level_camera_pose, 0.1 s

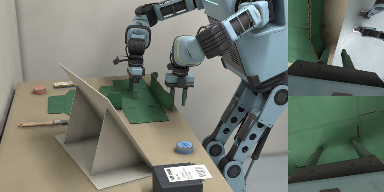R -60 656 1930, -11 99 -2, -19 0 98, 98. L 129 644 1749, -6 100 -2, 98 7 18, 36. Base. Camera 671, 0 33 94, 100 1 0
R485664732489599498481500598098 L532661687494600498598507518036 B500500500

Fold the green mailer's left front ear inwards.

R486667733490599499479499598099 L524663682494600498598507518041
